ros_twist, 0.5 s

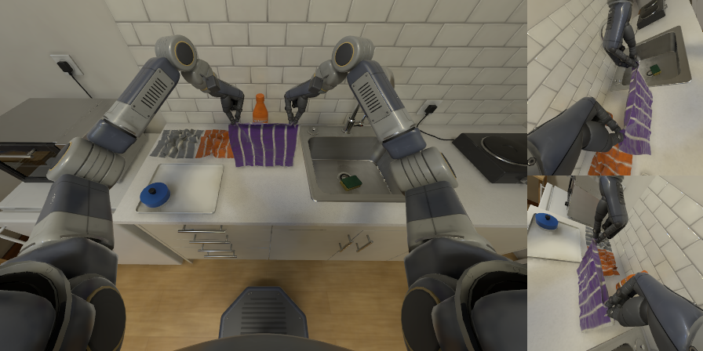R 625 -101 1192, 0 0 -100, 62 78 0, 0, tips 14 40 125, 25 49 125, 5 50 125, -10 43 56, -22 42 51. L 626 95 1193, 0 0 -100, -62 79 0, 0, tips 15 -40 125, 16 -53 126, 6 -45 63, -10 -43 56, -22 -42 51. Base. Head 0 52. Camera 111 0 1540, 62 0 -79, 0 -100 0

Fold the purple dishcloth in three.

right_twist: {linear: {x: -0.033, y: -0.001, z: -0.023}, angular: {x: 0.00, y: 0.00, z: 0.00}}
right_gripper: {position: 0.000}
right_thumb: {thumb_x: 0.000, thumb_y: 0.000, thumb_z: 0.000}
right_index: {index_x: 0.000, index_y: 0.000, index_z: 0.000}
right_middle: {middle_x: 0.000, middle_y: 0.000, middle_z: 0.000}
right_ring: {ring_x: 0.000, ring_y: 0.000, ring_z: 0.000}
right_little: {little_x: 0.000, little_y: 0.000, little_z: 0.000}
left_twist: {linear: {x: -0.032, y: 0.002, z: -0.023}, angular: {x: 0.00, y: 0.00, z: 0.00}}
left_gripper: {position: 0.000}
left_thumb: {thumb_x: 0.000, thumb_y: 0.000, thumb_z: 0.000}
left_index: {index_x: 0.000, index_y: 0.000, index_z: 0.000}
left_middle: {middle_x: 0.000, middle_y: 0.000, middle_z: 0.000}
left_ring: {ring_x: 0.000, ring_y: 0.000, ring_z: 0.000}
left_little: {little_x: 0.000, little_y: 0.000, little_z: 0.000}
cmd_vel: {linear: {x: 0.000, y: 0.000}, angular: {z: 0.000}}
head: {pan: 0.00, tilt: 0.00}
